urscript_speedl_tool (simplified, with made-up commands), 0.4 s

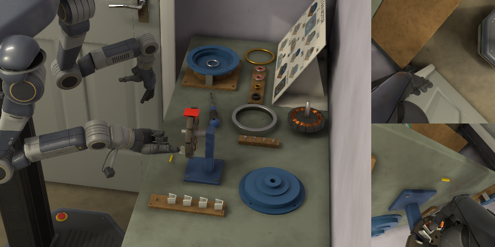R -36 1169 1384, 99 2 -11, 6 70 71, 11, tips 15 28 124, 15 65 125, 6 43 75, -10 40 67, -22 39 60. L -204 1340 1937, -67 68 31, -68 -73 12, 96, tips 15 12 123, 21 -106 124, 4 -106 125, -12 -107 122, -28 -104 102. Base. Camera 2082, 0 61 79, 100 0 0

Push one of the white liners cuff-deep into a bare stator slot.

right: speedl(in_tool([-0.001, -0.007, 0.006, 0.01, -0.01, 0.00]), a=5)
right: rq_move(255)
right: set_thumb([0.000, 0.009, 0.000])
right: set_index([0.000, -0.003, 0.001])
right: set_middle([0.000, 0.000, 0.000])
right: set_ring([0.000, 0.000, 0.000])
right: set_little([0.000, 0.000, 0.000])
left: speedl(in_tool([0.000, 0.000, 0.000, 0.00, 0.00, 0.00]), a=5)
left: rq_move(0)
left: set_thumb([0.000, 0.000, 0.000])
left: set_index([0.000, 0.000, 0.000])
left: set_middle([0.000, 0.000, 0.000])
left: set_ring([0.000, 0.000, 0.000])
left: set_little([0.000, 0.000, 0.000])
set_base([0.000, 0.000, 0.000])
